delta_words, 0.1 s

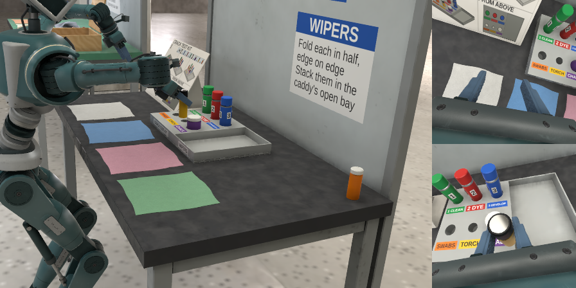R -83 482 1734, 67 62 40, 51 -1 -86, 30. L -344 394 2023, 44 86 25, 49 0 -87, 66. Base. Camera 1500, 2 35 94, 100 -5 0

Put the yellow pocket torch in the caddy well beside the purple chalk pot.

R right 0 close 4 L right 0 B503530491
